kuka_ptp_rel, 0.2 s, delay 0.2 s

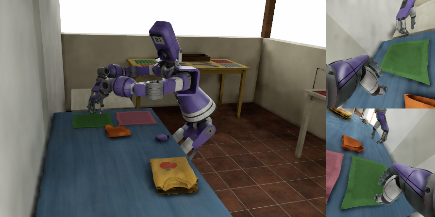R joints 98 51 -64 92 91 -63 -23, 573 -172 908, 1 3 -100, 54 84 3, 31, tips 15 24 124, 21 70 125, 4 70 125, -13 71 121. L joints 123 46 -94 92 89 -50 4, 601 129 934, 0 -1 -100, -74 67 0, 31, tips 15 -24 124, 21 -70 126, 4 -70 125, -13 -70 122. Torso joints 372. Base. Camera 696 1872 1560, -27 -91 -32, -96 27 5

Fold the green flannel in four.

R: PTP_REL {A1 0.74, A2 -1.58, A3 -0.85, A4 -1.56, A5 -4.39, A6 0.69, A7 6.45}
R: GRIP(31.4)
L: PTP_REL {A1 0.51, A2 -3.23, A3 -1.86, A4 -2.68, A5 -2.75, A6 0.54, A7 5.77}
L: GRIP(30.4)
